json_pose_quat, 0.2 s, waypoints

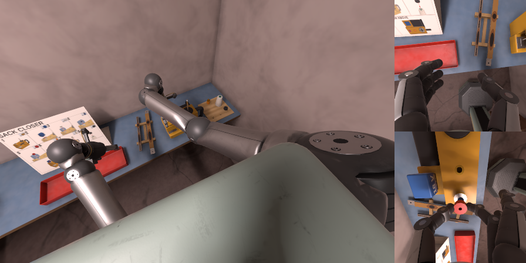R 654 -57 220, 1 -1 -100, -99 -14 -1, 20, tips 0 -20 145, 23 80 145, 0 18 146, -23 77 145. L 524 263 253, 40 -4 -92, -9 -100 1, 68, tips 0 44 145, 23 -42 147, 0 -42 147, -23 -42 147. Base. Camera 118 -28 842, 47 -22 -85, -41 -91 0
{"right": {"position": [0.654, -0.057, 0.220], "rotation": [0.001, -0.755, 0.656, -0.007], "gripper": 0.020, "thumb": [0.000, -0.020, 0.145], "index": [0.023, 0.080, 0.145], "middle": [0.000, 0.018, 0.146], "ring": [-0.023, 0.077, 0.145]}, "left": {"position": [0.524, 0.263, 0.253], "rotation": [0.012, 0.978, -0.045, 0.205], "gripper": 0.068, "thumb": [0.000, 0.044, 0.145], "index": [0.023, -0.042, 0.147], "middle": [0.000, -0.042, 0.147], "ring": [-0.023, -0.042, 0.147]}, "base": [0.000, 0.000, 0.000]}

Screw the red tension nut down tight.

{"right": {"position": [0.655, -0.056, 0.221], "rotation": [0.001, -0.529, 0.849, -0.011], "gripper": 0.005, "thumb": [0.000, -0.010, 0.141], "index": [0.023, 0.079, 0.145], "middle": [0.000, 0.002, 0.140]}, "left": {"position": [0.524, 0.264, 0.252], "rotation": [0.005, 0.978, -0.044, 0.203], "gripper": 0.069, "thumb": [0.000, 0.044, 0.144]}, "base": [0.001, 0.000, 0.000]}
